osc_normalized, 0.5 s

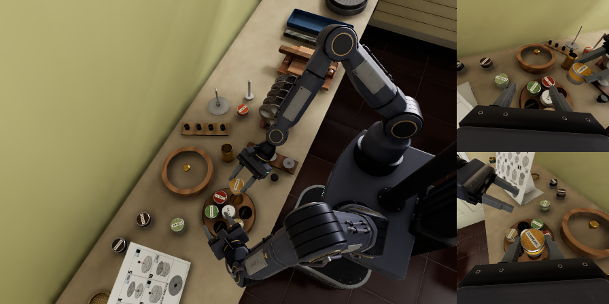R 456 189 156, 28 74 -61, 93 -36 -1, 48. L 458 342 160, 72 -42 -55, -50 -87 0, 70. Base. Camera 270 485 1138, 25 -36 -90, -88 -46 -6

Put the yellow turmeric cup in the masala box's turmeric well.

[-0.006, 0.051, -0.335, 0.000, 0.002, 0.017, 0.30, 0.000, 0.000, 0.000, 0.000, 0.000, 0.000, -0.27, 0.000, 0.000, 0.000]
